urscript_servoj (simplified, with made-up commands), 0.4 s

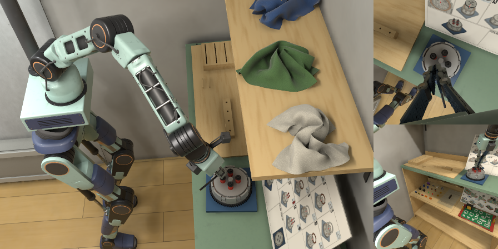R joints 30 51 -30 73 49 68 71, 527 -382 984, 30 22 -93, 60 -80 0, 4. Torso joints 398. Base. Camera 476 -1106 2109, -2 63 -77, 99 -8 -9
servoj([0.5246, 0.8867, -0.5178, 1.2739, 0.8531, 1.1882, 1.2465])
rq_move(248)
set_torso([0.398])
set_base([0.000, 0.000, 0.0000])

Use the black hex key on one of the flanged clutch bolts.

servoj([0.4159, 0.8172, -0.6032, 1.4591, 0.9505, 1.0162, 1.4683])
rq_move(255)
set_torso([0.399])
set_base([0.000, 0.000, -0.0001])
